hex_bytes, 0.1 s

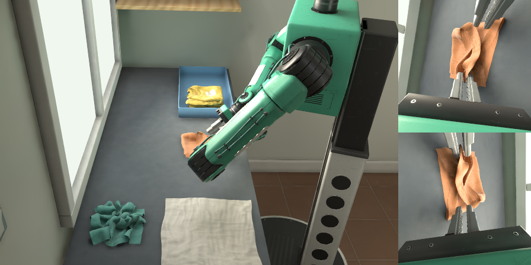R 83 969 1465, -77 58 -25, -58 -81 -9, 9. L 83 964 1350, -79 58 21, 60 79 8, 9. Base. Camera 1782, 2 55 83, 100 -3 0

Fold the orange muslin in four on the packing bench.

8137DB7BF800800800E968108277BF800800800EA3800800800
